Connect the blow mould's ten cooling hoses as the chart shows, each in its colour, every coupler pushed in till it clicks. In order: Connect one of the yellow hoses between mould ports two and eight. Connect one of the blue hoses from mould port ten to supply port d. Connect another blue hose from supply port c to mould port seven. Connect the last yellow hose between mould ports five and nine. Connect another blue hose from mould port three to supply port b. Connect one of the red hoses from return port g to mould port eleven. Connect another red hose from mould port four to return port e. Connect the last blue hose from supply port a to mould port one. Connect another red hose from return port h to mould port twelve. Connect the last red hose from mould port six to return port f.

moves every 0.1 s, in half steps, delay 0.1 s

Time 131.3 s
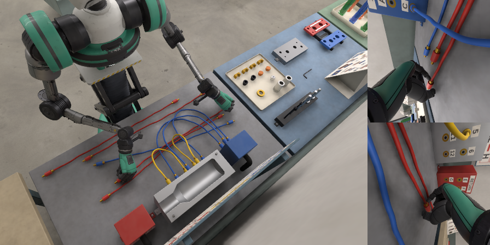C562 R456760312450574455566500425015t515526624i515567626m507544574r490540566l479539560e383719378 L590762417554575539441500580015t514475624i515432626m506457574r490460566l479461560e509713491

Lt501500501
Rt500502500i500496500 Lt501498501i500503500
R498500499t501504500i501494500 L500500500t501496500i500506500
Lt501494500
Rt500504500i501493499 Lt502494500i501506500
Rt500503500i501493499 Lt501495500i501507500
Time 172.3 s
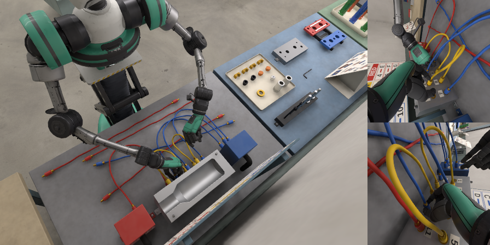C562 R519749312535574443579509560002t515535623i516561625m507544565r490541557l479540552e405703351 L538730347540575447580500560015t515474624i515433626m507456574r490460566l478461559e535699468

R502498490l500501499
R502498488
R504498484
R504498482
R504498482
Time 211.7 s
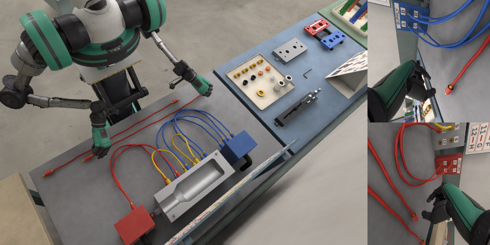C562 R425750336451575456566500425014t515526625i515568626m506543574r490540566l479539560e347705382 L557749432554574540441500581014t515474624i515432626m506457574r490460566l479461560e474712505

R461514496499510502500 L493518519501490498500e493494506
R477508498 L496510511e505494508
hold
hold
hold
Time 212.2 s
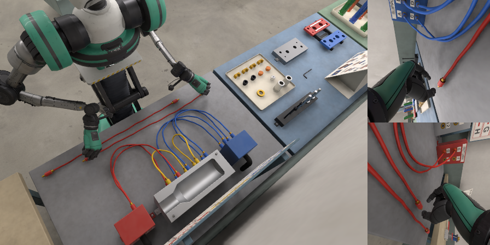C562 R416753335447575460561500421014t515526625i515568626m506543574r490540566l479539560e342701383 L555753437551574544435500576014t515474624i515432626m506457574r490460566l479461560e472710507

hold
hold
Re503512531
Re508520558
R502500501e513522569
Re512516560
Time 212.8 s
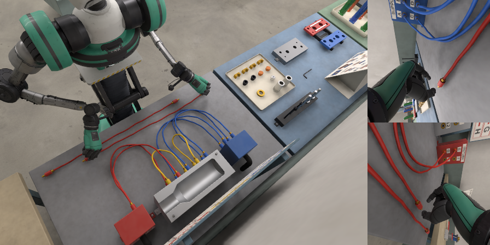C562 R416753335447575460561501420014t515526625i515568626m506543574r490540566l479539560e343703389 L555753436551574544435500576014t515474624i515432626m506457574r490460566l479461560e472710507

R500500500
hold
hold
R500506500 L496508499
R500512500 L492518499499500502500
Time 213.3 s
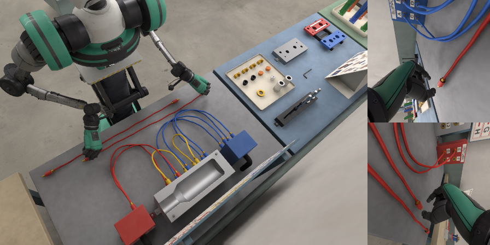C562 R416753335447574460561500420014t515526625i515568626m506543574r490540566l479539560e345705397 L555753436551574544435500576014t515474624i515432626m506457574r490460566l479461560e472710507

R502518501498502499500 L490528498
R502522501 L492530499
R500522500 L496526499
R500520500 L498522499
R500518500 L500518500
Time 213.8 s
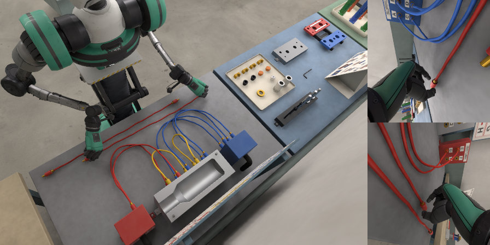C562 R416758335446574460560500420014t515526625i515568626m506543574r490540566l479539560e346706398 L553759436551574544435500576014t515474624i515432626m506457574r490460566l479461560e470710506

R500514500 L500512500
L500506500
R500502500
hold
Ri500499499
Rt500504500i500495500 Lt501498500i500503500
R500500500t501506500i501494500 Lt501496500i500505500
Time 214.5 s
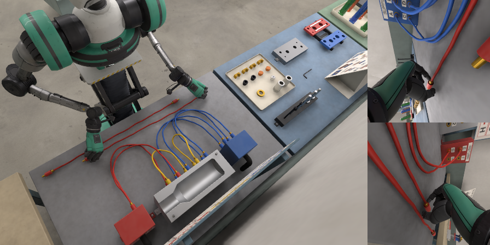C562 R416761335447574460560499420014t514526625i515568626m506543574r490540566l479539560e346706398 L553762436551574544435500576014t514474624i515432626m506457574r490460566l479461560e470711505

Rt501506500 L500500500i500506500
Rt501506500i501493500 Lt501495500i501506500
Rt500505500i500493500 Lt501496500i501506500
Rt500501499i500496499 Lt501496500i501507500
Rt501508498i502491497m500500499r500500499l500500499 Lt500501500
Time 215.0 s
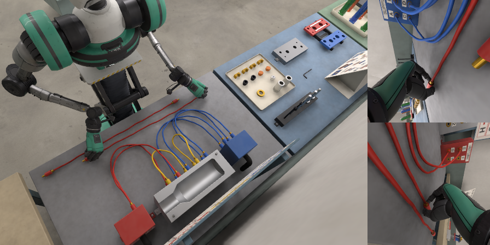C562 R416760335447574459560499420005t515532625i515562627m506543574r490540566l479539560e346706398 L553762436551574543435500576007t515469624i515438626m506457574r490460566l479461560e470711505

Rt502515495i503485494m500500497r500500497l500500497 Lt500494498i501509497m500500499r500500499l500500499
Rt502518494i503483494l501500497 Lt501487496i502514495m500500497r500500497l500500497
Rt502519493i503481493m500500497r500500497 Lt502480493i503517492l501500497
R500494500m500500497r500500497l501501497 L500494500i503517493m500500497r500500497
R500486500t502517494m500500497r500500497 L500484500t502481494i503518493m500500497r500500497l501499497
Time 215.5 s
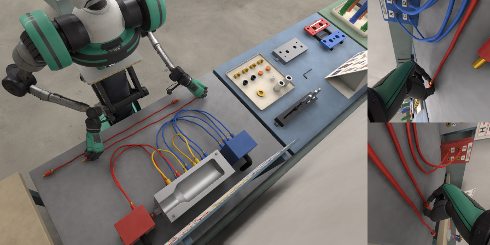C562 R416760335447574459560499420003t515534624i516561626m506544571r490540563l479539557e346706398 L553762436551574543435500576005t515468624i516441626m506456572r490460564l479461557e470711505

R502472501502500501500t501512496i502487495m500500497r500500497 L500466500502502501500t502484496i503516495m500500497
R502462501504500501500t501508498i502491497m500500497r500500497l500500498 L498456499503502503500t502490498i502510497m500500497r500500497
R501460503508500507500m500500497l500500498 L497454501508500507500t501492498i501509497m500500497r500500497l500500498
R500464504515500512500i501492498m500500497r500501498l500500498 L498458506515502512500i501509497m500500497l500500498
R500468504523500517500m500500497l500501498 L497466508523504517500t501490497i501510497m500500497r500499498l500500498
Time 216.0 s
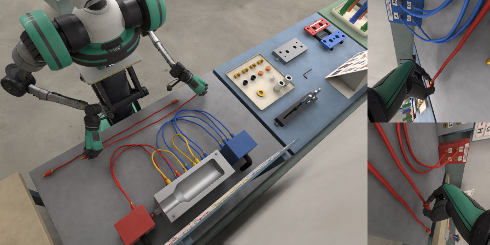C562 R416753336445574462560503420005t515533624i516561626m507544566r490540559l479540553e346706397 L553754436549575545436496576005t515468624i516441626m506456568r490460560l479460554e471710506

R499472504528500521500 L495474509528504521500t502488496i502511496m500500497r500499498l500499498
R499476504531500524500t501510497i502489497m500501498r499501499 L494478511531502524500t502486496i502513496m500500497
R499478504531500524500t501512496i502487496l500501499 L494478511531502524500t502485495i503515494m500499498r500499499
R497480501530496522500t501514496i502485495r499501499 L493478506530506524500t502483495i503517494l500499499
R497480497525492520500t501515495i502484494r500501499 L490482498527510520500t502481494i503519493m500499499r499499499
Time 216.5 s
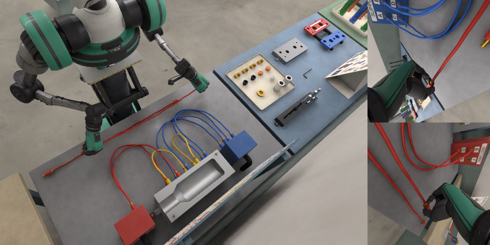C562 R415746338432570479557534425005t515533624i516561626m507545563r490541557l479541551e355712392 L551746439537570561442466574005t515468624i516441626m506456564r490459557l478459551e481714501

R494484487516484514500t501513496i502486495 L483486483519518513500i502518493r499499499
R492488476510476508500t500508497i501491497r500501499 L475490465511528506500t501484495i502516494r499499499
R488490468505468504500r500501499 L469492452505534504500t501490497i502511496r500498499
R488492464502462501500t501509497 L468496448501538503500t501491498i502510497
R489492462501460498500t501511497i502489497 L467496445500538500500r500499500
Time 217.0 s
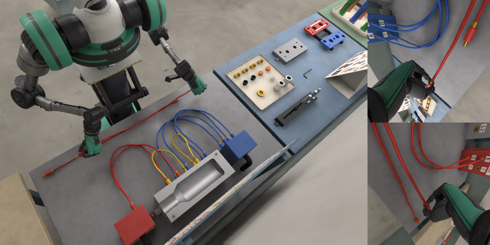C562 R414742333427564476564550441005t515533624i515561626m507545563r490542556l478542551e355711386 L546743433543564564461450577005t515468624i516440626m506455563r490458556l478458551e488716497

R489492460499462497500t501513497i502487496 L466494443498538499500t501489497i502512496
R492486459498464493500t501515496i503485495 L465486438496536500500t500490497i501511497
R497478456499466487500t501516495i503483494 L463478433493534502500t500489497i501512496
R503468456497468480500t501517494i503481493 L462468424489532502500t500491497i501511497
R506464455496470475500t501515495i502483494 L460464419486530503500
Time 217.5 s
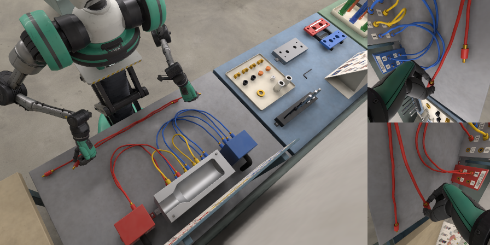C562 R412739321443567453582546466004t515534624i516561626m507545563r490543556l478542551e343700382 L538740416561565544489452587005t515468624i515440626m506455563r490457556l478458551e492716494

R507462453495472473500t501513496i502485495 L458460416486528503500t500489497i502513496
R507462452495472473500t500511497i502487496 L458460416487528501500t501487496i503514495
R507462452495472473500t501513496i503485495 L460460417487530501500t500489497i502512496
R505462453495472473500t501515495i503483494 L460460417486530503500t501487496i502514495
R505464453495472473500t501517494i503482493 L460460417486528503500t501485495i502516494
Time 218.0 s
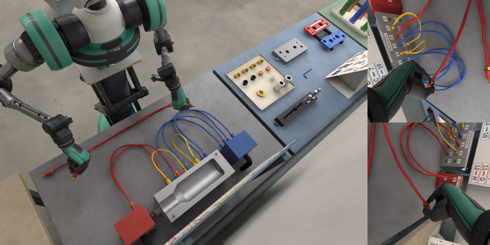C562 R415729309474575439596524488004t515534624i516561626m507545563r490543556l478542551e334690383 L528730393569570519514462592005t515468624i516440626m506455563r490457556l478458551e496720481

R507466452497472473500t501515495i502484494 L460460417486528503500t501483495i503517494
R515470454498472476500t501513496i502486495 L459468415486528503500t501482494i503519493
R523480460499472480500t501511496i502487496 L459476410485528505500
R537492464498474489500t501509497i502489497 L458490406487526506500e523494444
R549502471498474493500t500508498i501491498 L459502404488526508500e529488445
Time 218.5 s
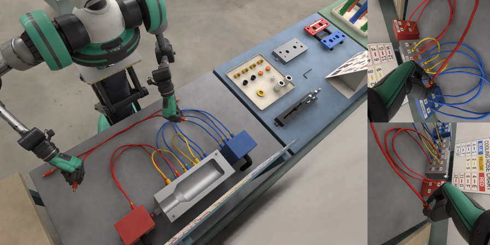C562 R420721296507575434599502513004t515534624i515561626m507545563r490543556l478542551e330682378 L517721369568573492538474589005t515467624i515441626m506455562r490457556l478458551e499721464

R556510476501474498500t500509497i501490497 L459510402488526508500e536482447
R558512477500476500500t501511497i502488496 L458512401488526508500e539478446
R558514477500476500500t501513496i502486495 L458514401488524508500e540474444
R556514476500476500500t502515496i503485495e540498442 L456514400488524510500e539468442
R555512473500476500500t502517494i503484494 L456512400490526511500e536462438
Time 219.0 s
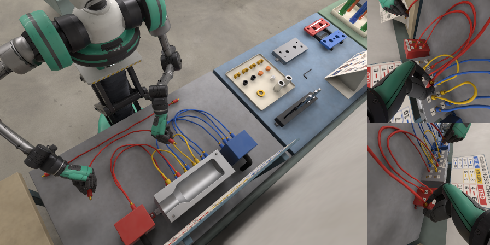C562 R435723289523574437594500534005t515533624i515560626m507545563r490543556l478542551e336673359 L506723343560575471558484580005t515467624i515441626m506455562r490457556l478458551e508716449

R558512477501474498500t502519493i503482493 L456512400490526511500e537456435
R560514477501474498500 L458514401488524510500e528454436
R560518477500476500500t502518494 L461518403488524508500
R553528477500480500500 L471532417491520507500
R542546479500484500500 L482554434493516508500
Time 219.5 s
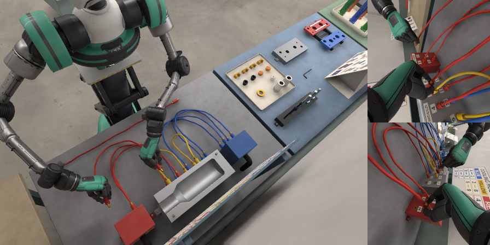C562 R450727283536574443584500554004t514534624i515560626m507545563r490543556l478542551e352686351 L494727316546575453575495566005t514467624i515441626m506455562r490457556l478458551e514705431

R529564479 L494576453
R521578478500498500500 L507592470497504503500
R516574480 L511588481
R513560483500500500500 L512572485
R509538488 L510544489
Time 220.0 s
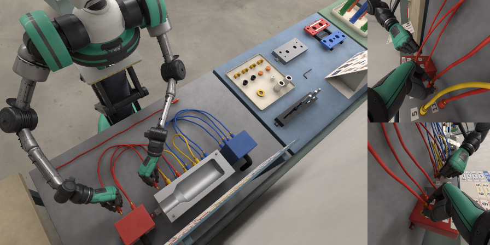C562 R459744277541574447580500560004t514533624i515560626m507545563r490543556l478542551e367696349 L493745303540575447580500560005t514467624i515441626m506455562r490457556l478458551e509703424

R507522494 L507524494
Rt503515495i503485495 Lt502484495i503517494
R500502500t502510497i501490497 L502504501t502490497i502512496
Rt502508498i501492498 Lt502492498i502510497
hold
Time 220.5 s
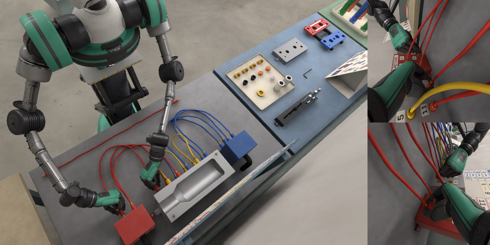C562 R460749275541574447580500560005t515533624i516561626m507545563r490543556l478542551e372698349 L494752302540575447580500560005t514468624i516440626m506455562r490457556l478458551e507702422

hold
R501500496503502503500 L499498497501498503500l500500501
R506502489507504505500 L498498493505498504500
R510502485507504505500 L502498490507498505500
R510500485505502504500 L507500488
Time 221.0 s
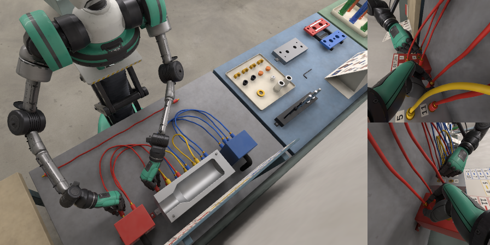C562 R461750274539576448580500559005t515533624i515561626m507545563r490543556l478542551e374698347 L494752301539576448579501561006t514469624i516441626m506455562r490457556l478458551e507702421

R509496488 L509498488e507484486
R507494492 L505494491e511484487
Rt501509497m500500501 Le509488493
R501496496t501511497i502489497 Lt500489497i501511496
Rt501513496i502487496 L503500499t500490498i501510497
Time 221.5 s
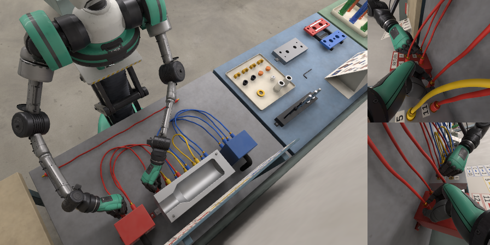C562 R462750272537578450581500559005t516533624i515561626m507545563r490543556l478542551e378697345 L495752299539577450579500562006t515469624i516441626m506455562r490457556l478458551e508698418

Rt501514496i502485495
Rt501517495i502483494m500500499 Lt502487496i502512496
Ll501500500
Rt501518494i503482493 Lt502486495i502514495
Lt501485496
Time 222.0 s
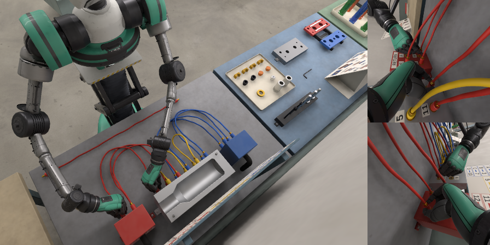C562 R462750272537578449581500559004t515534624i515561626m507545563r490543556l478542551e378697345 L496752299539578450579500562005t515468624i516441626m506455562r490457556l478458551e508698418

R501498496 Lt501484495i502516494
Lt502483495i503517494
Lt502481494i503519493
hold
Lt502483494i501516493
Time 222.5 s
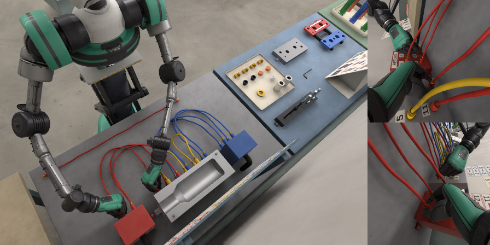C562 R462750272537578449581500559004t515533624i515560626m507545562r490543556l478542551e378697345 L496752299539577450579500562004t514468624i518442626m506455562r490457556l478458551e508698418

Rt502527488i505474488m500500501 Lt504473489i504526488m500500501
Rt504534483i507467482 L501498498t505464483i506534481
R505496493t504535483i507466482 L504498495i507534481
R508496490t504535483i507465482 L510498491t505463483
R510496485m500500499 L515498488i507535481m500500499e507484488
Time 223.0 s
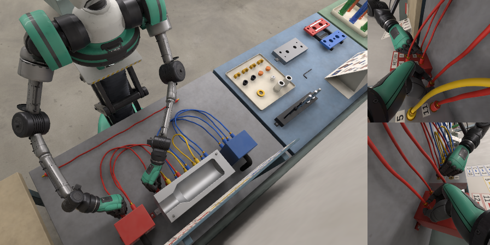C562 R463750272537578450581500559003t515534624i516560625m507545563r490543556l478542551e378697345 L496751299539578450579500562004t514468624i516442626m506455563r490457556l478458551e508698418

R511496483 L518498485e510480485
R513494481 L523498485500500500500e507480486
R515494476 L527498484e506480485
R516496474 L530498483e505480487
R513496475 L528500481e505482487
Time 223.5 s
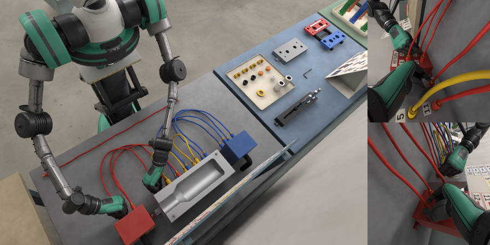C562 R464749270537579450581500559003t517535624i516560626m507545562r490543556l478542551e382696344 L497751297538578450579500561004t516467624i516442626m507455562r490457556l478458551e509694415

R511496481 Le504484489
R510496480 L524500487
R508498484 L518500492e506488496
R503498492 L506502496e509494499
R500500500 L498504499
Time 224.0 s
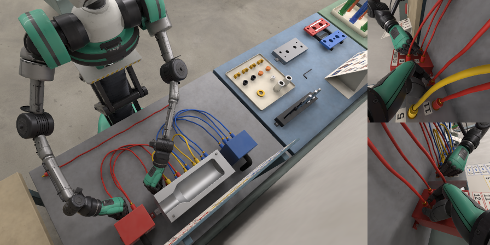C562 R464749269537579450580500559003t518535624i516561626m507545562r490543556l478542551e383696343 L498751296538578450579500561003t518466624i516440626m507455562r490457556l478458551e510691413

R499500504 L493504502
R498500506 L490502503
L493502502
hold
Lt505465482
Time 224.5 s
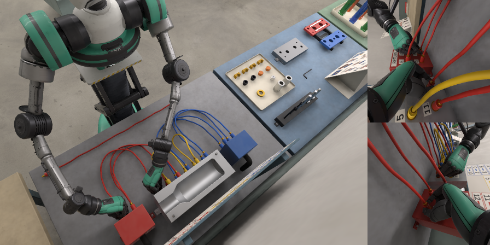C562 R464749270537578449581500559003t516534624i516560626m507545562r490543556l478542551e380696344 L498751296539577450579500562004t516467624i516441626m507455562r490457556l478458551e512692414

hold
Rt502519493i503481493 Lt502481493i504520492
Rt501500500i500499500 Lt500499500i500499500
Rt500499500i500501500 Lt500501500
Rt500499500i500501500 Li499498500
Rt500499499i500502499 Lt500500499i499498500
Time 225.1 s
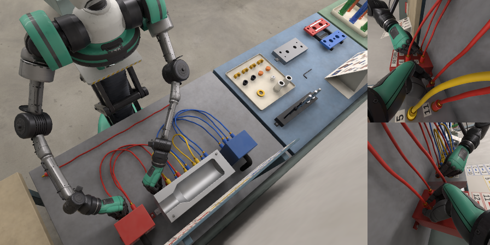C562 R464749270537578449581500559006t516532625i515562626m507545562r490543556l478542551e380697345 L497751297539577450579500562007t516470625i516440626m507455562r490457556l478458551e511692414

Rt501498499i500502499 Lt501501500i499497500
Rt500493499i500506499m500499504r500500503l500500502 Lt501505499i499492499m500501504r500502503l500502502
Rt500494500i500505500r500499504l500499503 Lt500505499i499494499r500501503l501502503
Rt499496500i500503500m500499508r500498507l501498506 Lm500501508r500502506l501502506
Rt499500501m499499507l500499503 Lt499500500i500499500m500500505
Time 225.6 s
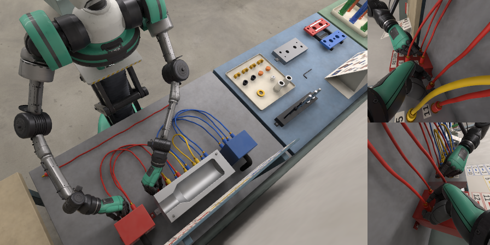C562 R464749270537578449581500559014t516526624i515567625m507544565r490542558l478541552e380697345 L496751297539577450579500561015t516475624i515433625m507456565r490458558l478460553e511692414

R499496502m499500506r500501503 L499496502m500500503
R498488506r500500502l500500502 L498486506t500498501m500500502r500500502l500500502
R492476510m500500502r500500502l500500502 L494472511m500500502r500500502l500500502
R488462515m500500502r500499503 L489458517r500500502
R484454520r500499501l500500502 L485448522m500500502r500500502
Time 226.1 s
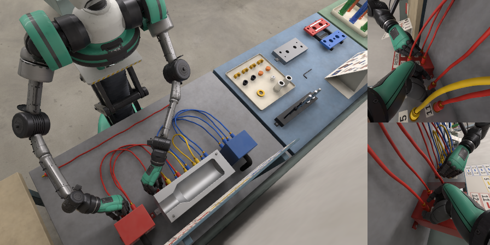C562 R463747271537578449581500559014t515526625i515568625m506543573r490541564l478540557e378696345 L496749298539577450579500561015t515474625i515432625m507456571r490459564l479461558e513692416

R485448522m500501501r500499501e453480500 L485440524m499500502
R480450525500502500500e450478503 L487442529500498500500r500501501
R473456526500508500500l501499501 L492450538500492500500m500500502
R462466529500518500500 L499464555502484501500
R448478532500526500500 L506478575503474499500m500500501
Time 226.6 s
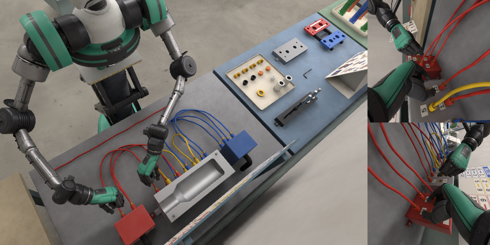C562 R458735277535578448583500556015t515526625i515568625m506544574r490540566l478540559e365692346 L492735305540577451577501563015t515474625i515432625m506457573r490460566l479461559e520693422

R440486535498532499500 L513484586501466498500
R436490536497536501500 L517490594499462497500
R436492536499538502500 L518494594501462498500
R434496533500538500500 L519498592501462498500
R441500532498536499500e450410514 L517502585501464498500e503520550
